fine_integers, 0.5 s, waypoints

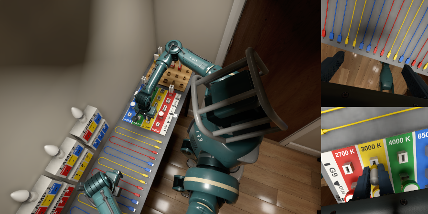R 404 -98 72, 0 1 -100, 99 -11 0, 14. L 394 314 234, 0 0 -100, 0 -100 0, 110. Base. Camera 169 322 1045, 16 -46 -87, -96 -27 -4
40385,-9832,7167,-23308,-20947,-54,1432,39418,31368,23372,31416,1,5,11000,0,0,0

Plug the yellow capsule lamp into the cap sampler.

40360,-9891,5520,-23344,-20979,61,35,39415,31364,23371,31416,0,3,11000,-6,10,2
